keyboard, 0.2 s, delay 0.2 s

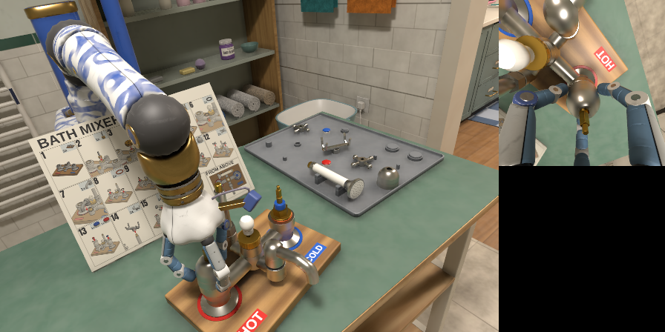R -115 396 347, 6 100 -3, -43 -1 -90, 50, tips 0 -32 147, 29 18 147, -28 16 147. Base. Camera 498, -7 52 85, 99 13 0

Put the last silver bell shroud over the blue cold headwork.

> z14 index -1 -1 0
